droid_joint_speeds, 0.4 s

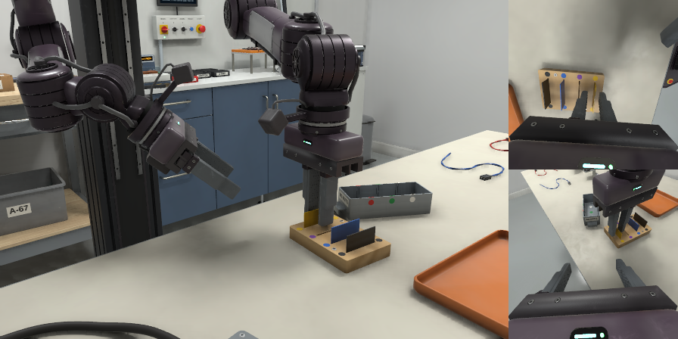R joints -7 -10 15 94 -68 -45 169, 453 -53 70, 38 67 -64, 87 -50 0, 82. L joints 33 -12 -19 49 -5 -83 111, 574 19 35, 0 0 -100, -99 10 0, 20. Torso joints 845. Camera 966 -407 291, -74 59 -32, 62 78 -1

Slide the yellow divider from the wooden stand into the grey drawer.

[0.00, 0.00, 0.00, 0.00, 0.00, 0.00, 0.00, 0.25, -0.02, 0.01, 0.00, 0.04, 0.00, 0.01, 0.00, 1.00, 0.000]
